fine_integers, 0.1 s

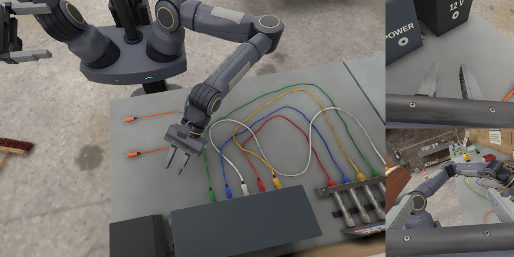R 318 -101 1195, -7 100 -7, 97 5 -22, 110. L 610 151 937, 64 -49 -59, -61 -79 0, 30. Camera 737 206 1495, -40 3 -91, 11 99 -2
31781,-10133,119545,-13155,-11298,-9676,11000,61008,15056,93740,24344,-8344,12316,2962

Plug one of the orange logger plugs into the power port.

31759,-10143,119536,-13151,-11301,-9684,11000,59517,12927,93557,23187,-10037,11724,2962
